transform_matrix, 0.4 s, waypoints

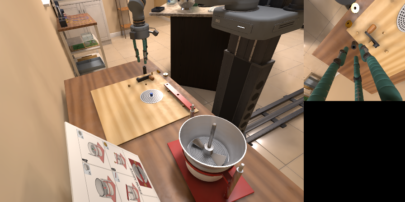R 446 -285 99, 0 0 -100, 1 100 0, 41. Camera 785 587 533, -30 -71 -63, -89 44 -7
matrix: -1.000 0.005 0.002 0.446 0.005 1.000 0.001 -0.285 -0.002 0.001 -1.000 0.099; gripper: 0.041

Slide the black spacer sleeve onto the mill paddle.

matrix: -1.000 0.005 0.005 0.444 0.005 1.000 0.002 -0.287 -0.005 0.002 -1.000 0.058
